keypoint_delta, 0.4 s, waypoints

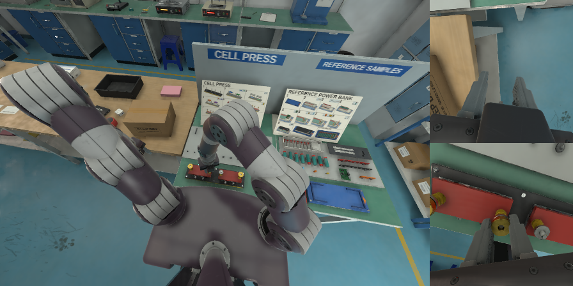R -29 724 283, 0 100 0, 96 0 29, 26. L -348 649 322, 12 98 13, -39 17 -91, 39. Base. Camera 1639, 0 85 53, 100 0 0

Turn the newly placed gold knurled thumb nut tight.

R500500500508499498493499502 L500500500 B500500500
